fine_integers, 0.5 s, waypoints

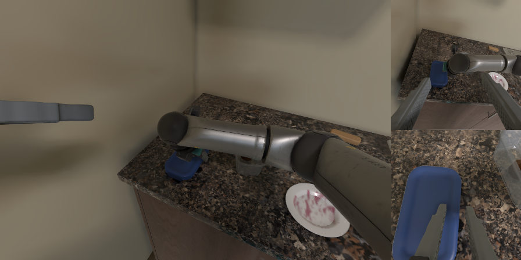R 506 -170 954, 39 -39 -84, -71 -71 0, 30. L 340 70 1258, 49 -74 -46, -67 -66 35, 80. Camera 93 -26 1394, 76 -24 -61, -30 -95 0
50643,-16991,95421,26042,-10773,7725,2966,34022,7017,125824,21373,-6367,10471,8000

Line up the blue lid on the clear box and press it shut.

50647,-17105,94345,26043,-10767,7730,2792,34016,7006,125820,21372,-6370,10473,8000
